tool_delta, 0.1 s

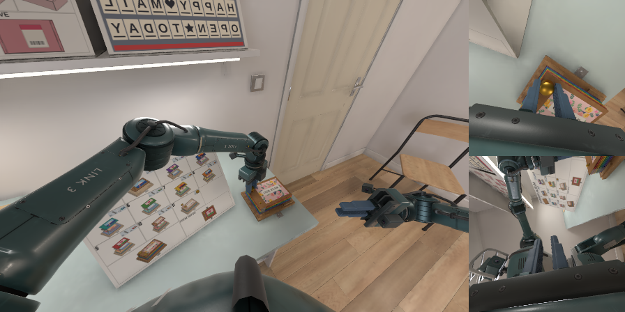R 282 360 226, -100 -2 -4, -2 100 1, 16. L 68 489 403, -1 100 -2, 69 2 72, 24. Base. Head 4 39. Camera 557, 0 63 78, 100 0 0

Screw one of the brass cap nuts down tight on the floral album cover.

R500500500 L500500500500501556492 B500500500 E500499
